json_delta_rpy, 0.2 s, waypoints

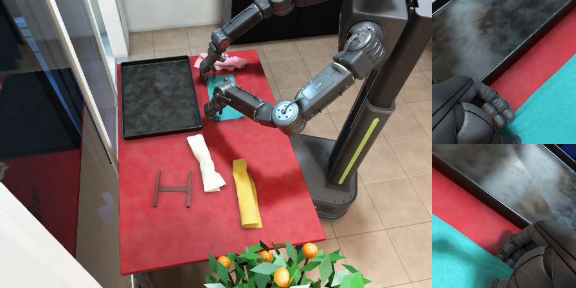R 619 -7 24, -28 -1 -96, 92 30 -27, 16, tips 13 25 105, 20 53 105, 5 54 105, -8 34 55, -18 33 50. L 542 200 25, -28 -30 -91, -93 -16 34, 16, tips 13 -25 104, 20 -54 105, 5 -53 105, -9 -34 56, -18 -34 49. Base. Camera 330 1171 1161, 13 -58 -81, -97 -23 1

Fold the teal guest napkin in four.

{"right": {"position": {"x": 2.1, "y": 1.1, "z": 16.5}, "rotation": {"roll": 1.7, "pitch": -5.7, "yaw": 1.9}, "thumb": {"thumb_x": -0.4, "thumb_y": -0.3, "thumb_z": -0.1}, "index": {"index_x": 0.0, "index_y": -0.1, "index_z": 0.0}, "middle": {"middle_x": -0.6, "middle_y": 0.4, "middle_z": 0.4}, "ring": {"ring_x": -0.1, "ring_y": 0.5, "ring_z": -0.3}, "little": {"little_x": 0.2, "little_y": 0.0, "little_z": 0.1}}, "left": {"position": {"x": 4.0, "y": 1.7, "z": 16.6}, "rotation": {"roll": 1.2, "pitch": -4.8, "yaw": -2.1}, "thumb": {"thumb_x": 0.1, "thumb_y": 0.4, "thumb_z": -0.1}, "index": {"index_x": 0.3, "index_y": -0.7, "index_z": 0.8}, "middle": {"middle_x": 0.0, "middle_y": 0.1, "middle_z": 0.0}, "little": {"little_x": 0.7, "little_y": 0.0, "little_z": -0.6}}}
